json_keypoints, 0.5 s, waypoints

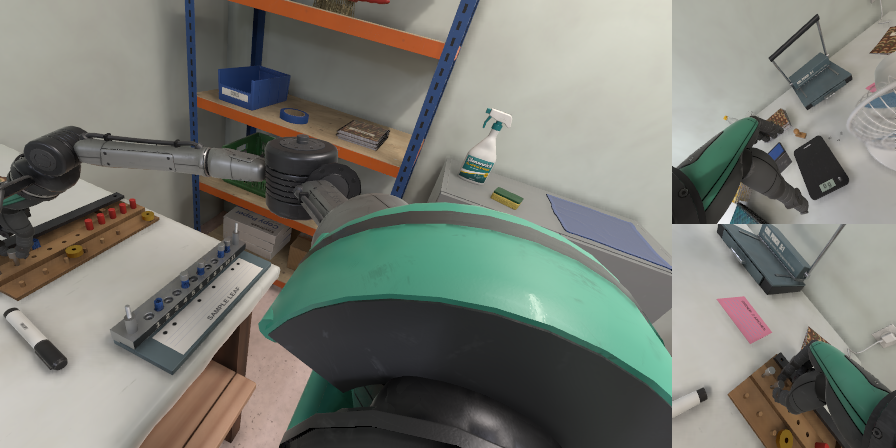R 675 -318 801, 4 1 -100, 94 34 5, 2, tips 15 33 124, 16 57 126, 6 43 74, -10 40 66, -21 39 59. L 516 242 1132, 0 0 -100, -100 0 0, 96, tips 15 12 123, 21 -106 124, 4 -106 125, -13 -107 122, -28 -104 102. Base. Head -72 30. Camera 129 -86 1225, 15 -82 -55, -93 -31 22
{"right": {"points": [670.0, -319.7, 921.0, 664.8, -322.2, 800.6, 685.8, -314.7, 801.6], "thumb": [15.0, 32.8, 124.4], "index": [15.8, 56.8, 126.0], "middle": [6.4, 43.4, 73.7], "ring": [-9.8, 40.1, 65.7], "little": [-21.3, 38.9, 59.3]}, "left": {"points": [515.3, 241.8, 1252.1, 457.7, 241.8, 1131.9, 573.7, 241.8, 1132.3], "thumb": [15.1, 12.0, 123.1], "index": [21.1, -105.7, 124.2], "middle": [4.0, -106.2, 125.3], "ring": [-12.5, -106.9, 121.5], "little": [-28.1, -104.4, 102.2]}, "base": [0.0, 0.0, 0.000], "head": [-1.255, 0.524]}

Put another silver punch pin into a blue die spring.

{"right": {"points": [618.8, -324.9, 976.4, 614.7, -327.3, 856.1, 633.5, -319.9, 857.0], "thumb": [16.2, 41.8, 122.0], "index": [17.9, 47.8, 123.0], "middle": [6.4, 43.5, 68.5], "ring": [-9.7, 40.0, 60.4], "little": [-20.8, 38.9, 54.0]}, "head": [-1.254, 0.524]}
